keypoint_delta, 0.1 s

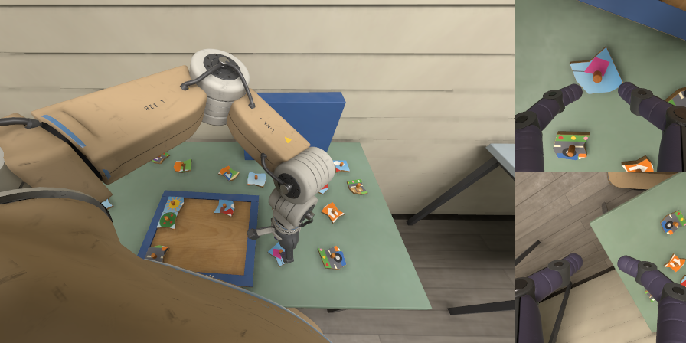R 403 303 29, 0 100 0, -85 0 52, 33, tips 0 -25 146, 0 25 146. L 61 556 185, -1 100 0, -28 0 96, 34, tips 0 26 146, 0 -25 147. Base. Head 31 52. Camera 629, 0 78 62, 100 0 0

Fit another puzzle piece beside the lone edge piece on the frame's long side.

R499500501504499497496499502t500500500i500501500 L503500498502501494500500503t500501500i500500500 E500500
